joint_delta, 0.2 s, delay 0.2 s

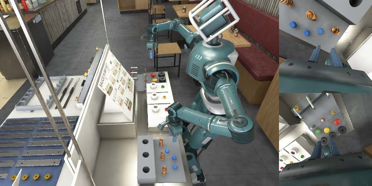R joints 118 74 -103 120 104 -98 67, 363 -319 262, 0 0 -100, -34 -94 0, 27. L joints 92 88 -113 135 -105 76 -116, 283 334 86, 0 0 -100, 28 -96 0, 34. Torso joints 425. Base. Camera 418 992 913, 4 -79 -61, -100 0 -6

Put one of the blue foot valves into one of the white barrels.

R500501500501500500500500 L486490506409518476393500
